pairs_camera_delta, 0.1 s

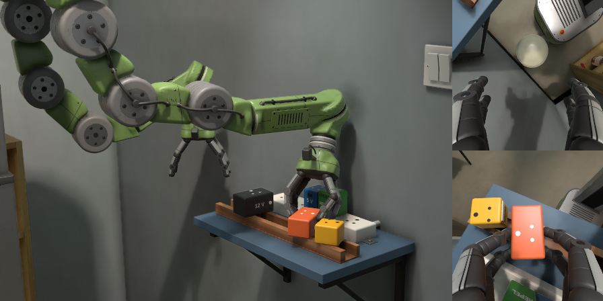R 185 146 1675, -20 96 -21, -89 -9 46, 46, tips 19 -31 146, 18 31 146, -18 31 146, -18 -31 146. L -71 54 2044, 2 97 24, -99 -1 11, 126, tips 18 74 147, 18 -74 147, -18 -74 147, -18 74 147. Base. Camera 614, -2 -97 -25

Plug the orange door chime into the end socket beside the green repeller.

R: position x=+1 y=-20 z=-5 rotation rx=+0.0 ry=-0.5 rz=-0.1 grip=-15 thumb thumb_x=+0 thumb_y=+17 thumb_z=-5 index index_x=+0 index_y=-23 index_z=-7 middle middle_x=+0 middle_y=-24 middle_z=-7 ring ring_x=+0 ring_y=+23 ring_z=-7 | L: position x=+0 y=+0 z=+0 rotation rx=+0.0 ry=+0.0 rz=+0.1 | base forward=+0 left=+0 turn_left=+0.0
